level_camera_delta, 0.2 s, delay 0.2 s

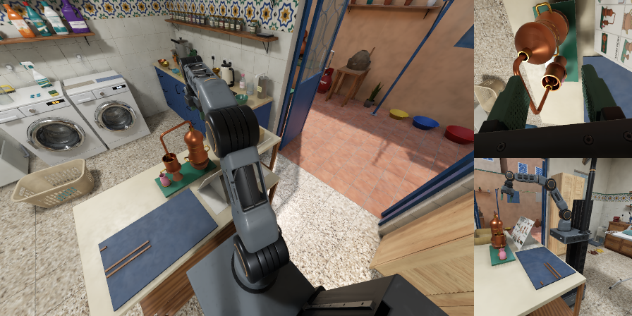R -163 355 629, -7 97 24, 67 22 -71, 60. Base. Camera 1613, 0 72 70, 100 0 0

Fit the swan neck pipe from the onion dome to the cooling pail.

R505498500500500500500 B500500500
